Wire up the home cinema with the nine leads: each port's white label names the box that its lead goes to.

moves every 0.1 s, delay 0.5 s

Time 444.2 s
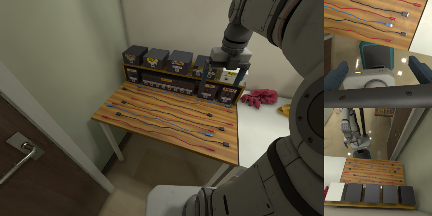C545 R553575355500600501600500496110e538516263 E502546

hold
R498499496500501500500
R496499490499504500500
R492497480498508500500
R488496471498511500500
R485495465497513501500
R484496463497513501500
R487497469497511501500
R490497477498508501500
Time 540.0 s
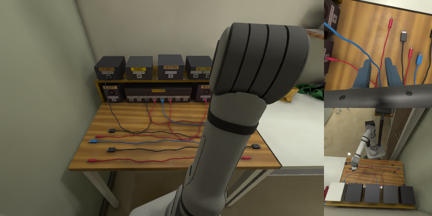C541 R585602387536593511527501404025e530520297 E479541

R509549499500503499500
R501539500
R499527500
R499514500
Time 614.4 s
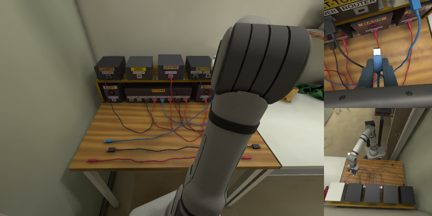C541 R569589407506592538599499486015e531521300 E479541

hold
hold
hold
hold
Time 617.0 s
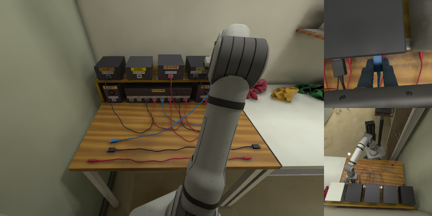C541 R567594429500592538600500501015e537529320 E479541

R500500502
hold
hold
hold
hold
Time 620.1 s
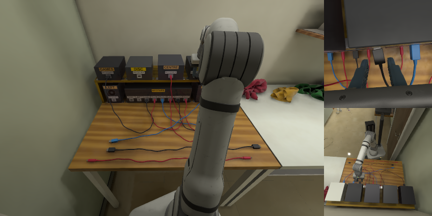C541 R549590426500593536600500501034e530526315 E479541

R500499499501500500466
hold
hold
hold
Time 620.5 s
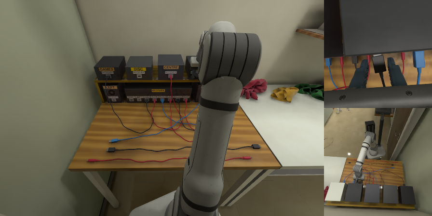C541 R549594428500593538600499501034e530527316 E479541

hold
R500500500
hold
hold
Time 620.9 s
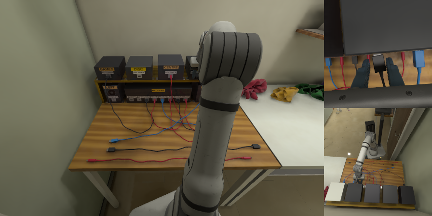C541 R549593428500592539600499501025e530526316 E479541

R500500502
R500499503499500500500
R500499507
R500500510
R500500511
hold
R500500506
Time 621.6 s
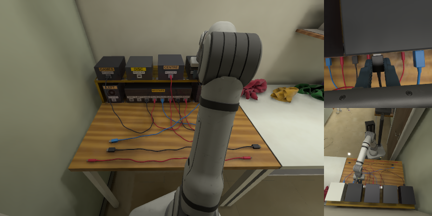C541 R549593428500592538600500501020e530526316 E479541

R500500502503500500500
R500500499
R500500498
R500499497
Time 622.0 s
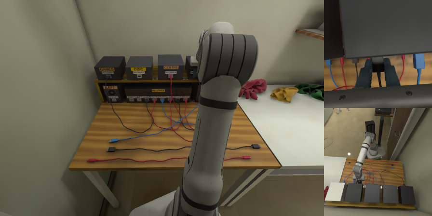C541 R549593430500593536600500501020e530528319 E479541

hold
hold
R500499500
R500499501499500500513
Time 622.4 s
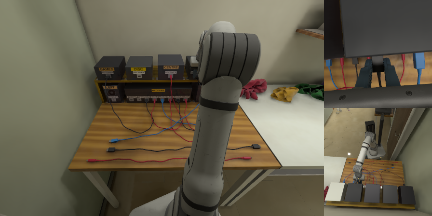C541 R549593429500592538600500501020e530527317 E479541

R500499502
hold
hold
hold
hold
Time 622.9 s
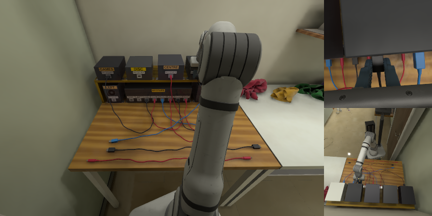C541 R549593429500592538600500501020e530527316 E479541

hold
hold
hold
hold
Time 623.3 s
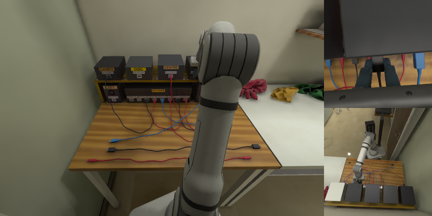C541 R549593429500593537600500501020e530527317 E479541

R500492496
R499483490500499500500
R492476482500496500500
R484476477500493500500
R472485474500488500500
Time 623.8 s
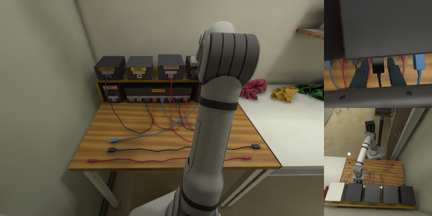C541 R549593429500593538600500501033e530527317 E479541

R463495473500484500495
R458501474500481500500
R458502474500481500500
R458502474500481501500
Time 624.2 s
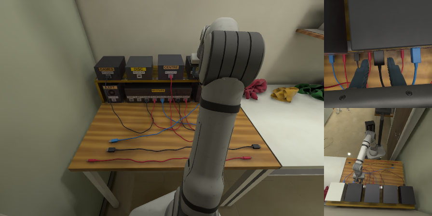C541 R548587425499592538600500503033e529525313 E479541

R457502473499481501500
R458502473499481500500
R458502473500481500500
R458502473500481500500
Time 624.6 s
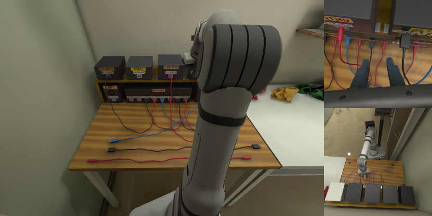C541 R533584414491592537597499525028e525521301 E479541

R458503473500481501500
R458505473499481501500
R459507473499481500500
R459511474500481500500
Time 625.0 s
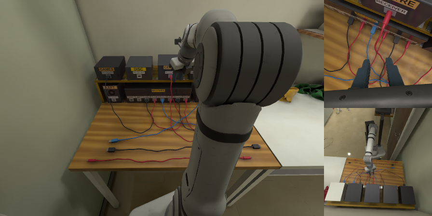C541 R515585403481592533586499551028e522519292 E479541

R460516474500481500500
R460520474500481501500
R460523474500481501500
R462527474499482500500
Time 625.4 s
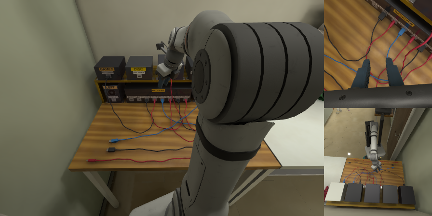C541 R497586391473592527569499573028e521518284 E479541

R463531475499482500500
R464534475500482501500
R465536476500482501500
R466536477500483500500
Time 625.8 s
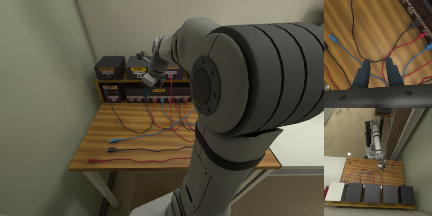C541 R480593380467593518546499589028e520518282 E479541

R466537477500483500500
R467535477500483500500
R469533479500484500500
R476526484500488501500
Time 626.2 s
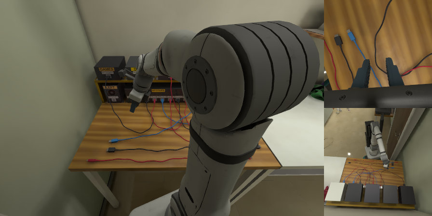C541 R463606369463593509520499598028e518518284 E479541

R484517488500492501500
R492508494
R497502498500499500500
R500500500
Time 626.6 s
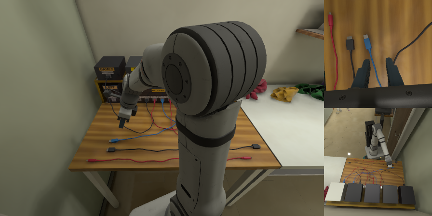C541 R449622359463593499495499600028e512520292 E479541

hold
hold
hold
R498508499500499500500
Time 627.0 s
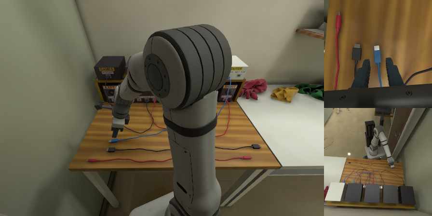C541 R441630354463593494482499598028e507521297 E479541

R495517498
R494523498499499500500
R496523499
R498520499
R500516500
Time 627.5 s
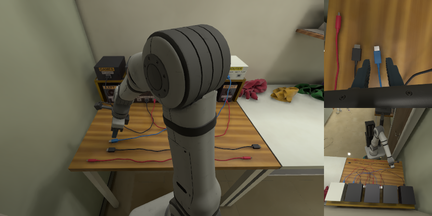C541 R441630354463593494482499598028e506521297 E479541

R500509500
hold
hold
R500499500500500500472
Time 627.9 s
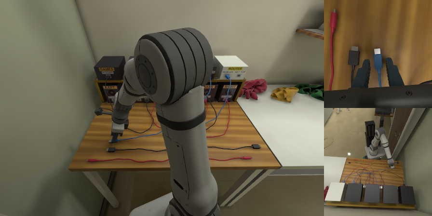C541 R439639354463593493480500598028e502523302 E479541

hold
hold
hold
hold
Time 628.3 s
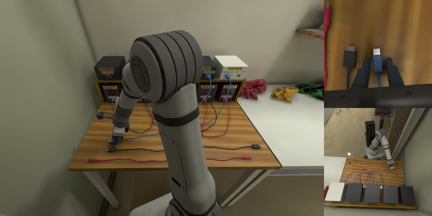C541 R438643354463593493480499598028e500524305 E479541

hold
hold
hold
R503491501500502500500
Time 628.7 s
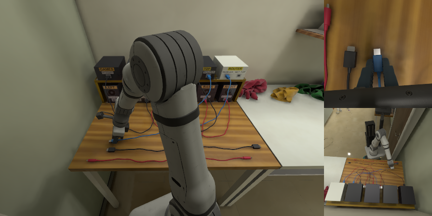C541 R438643354463593493480499598016e500524304 E479541

R505481502500505500500
R510469504500508500500
R514461506500511500500
R522457508500513500500
R528459510500513500500
R536464512500514500500
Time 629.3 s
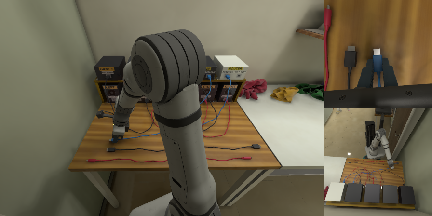C541 R439641354463593494482500598015e501524303 E479541

R541469514500514500500
R544471514500513499500
R544472514500513499500
R544472514500514499500
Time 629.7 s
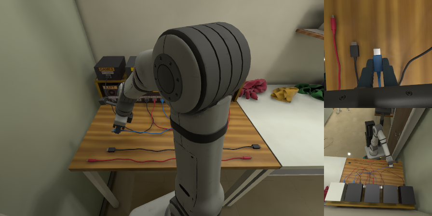C541 R447624357462592500499499600015e510520293 E479541

R545472514500514500500
R545473515500513500500
R546474515500513499500
R547477516500513499500
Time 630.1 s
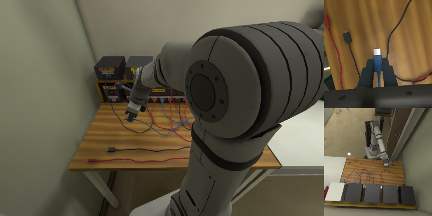C541 R464611362463592508519499598015e519518282 E479541

R549479516500514500500
R550483516500514500500
R550485517500513499500
R551489517500513499500
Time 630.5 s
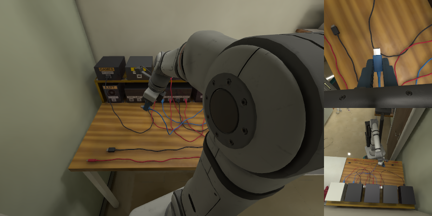C541 R484599368464592515538500592015e522518273 E479541

R552493517500513499500
R553496517500512500500
R553499518500512500500
R554501518500512499500
